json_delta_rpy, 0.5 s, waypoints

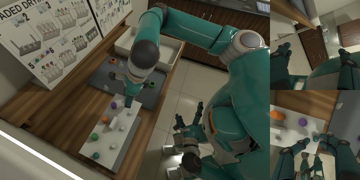R 462 -150 186, 18 -7 -98, -18 -98 4, 26, tips 0 -22 145, 12 21 146, -12 21 147. L 159 -140 45, -31 -94 -12, -40 1 92, 126, tips 0 75 145, 12 -74 147, -12 -74 147. Base. Camera 472 116 630, -8 -56 -82, -100 8 4

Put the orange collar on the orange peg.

{"right": {"position": {"x": 37.0, "y": -65.9, "z": 17.1}, "rotation": {"roll": 0.6, "pitch": -1.3, "yaw": 7.7}, "grip": 0.42, "thumb": {"thumb_x": 0.0, "thumb_y": -13.0, "thumb_z": 0.0}, "index": {"index_x": 0.0, "index_y": 13.5, "index_z": 0.0}, "middle": {"middle_x": 0.0, "middle_y": 13.5, "middle_z": 0.0}}}
